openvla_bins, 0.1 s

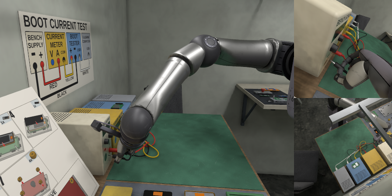R -78 176 650, -38 86 33, 23 -26 94, 1, tips 16 29 90, 16 46 91, 5 38 53, -8 37 47. Base. Camera 1200, -1 -96 -26

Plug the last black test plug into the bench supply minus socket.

129 128 128 128 128 128 0 128 128 128 128 128 128 128 128 128 128 128 128 128 128 128
